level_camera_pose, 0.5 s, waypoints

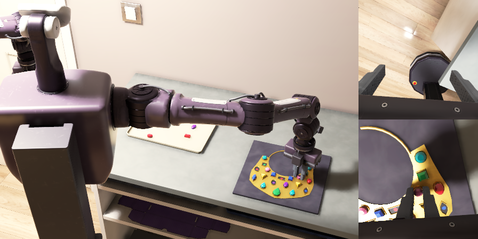R 360 1293 1298, 1 100 0, 80 0 -60, 14. L -545 1121 1566, 0 100 0, 100 0 0, 110. Base. Camera 1320, -2 63 78, 100 3 0
R590823574501600500580500440014 L364780641500600500600500500110 B500500500

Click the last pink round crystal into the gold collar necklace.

R590823574500600500580500440000 L365780642500600500600500500110
